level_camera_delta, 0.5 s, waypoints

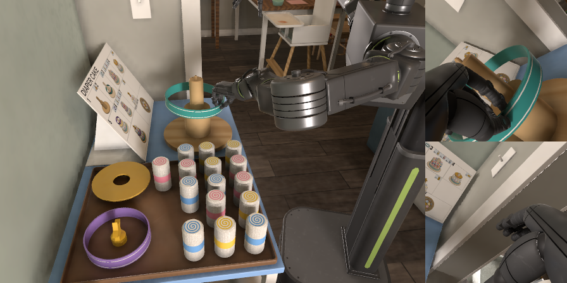R 126 273 1194, -25 97 6, -94 -26 22, 81, tips 13 -10 103, 18 89 104, 3 89 105, -11 90 102, -24 88 86. L 21 489 880, -31 92 22, 65 38 -66, 0, tips 13 -31 104, 20 -44 104, 2 -40 102, -8 -36 47, -19 -36 42. Base. Camera 1447, 0 59 81, 100 0 0

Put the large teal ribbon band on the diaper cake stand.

R499500499500500499500 L500589500500500500500t499490497i499505498m502506495r500501501l500500500 B500500500
